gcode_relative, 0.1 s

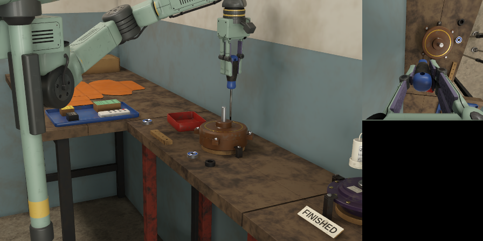R 733 -198 1024, 2 2 -100, -97 25 -2, 31. Base. Camera -400 -1068 1282, 69 66 -28, 69 -72 0

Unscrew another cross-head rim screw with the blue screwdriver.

G91 G1 X-0.3 Y0.0 Z-0.4 A0.4 B0.3 C-12.3 S21.6
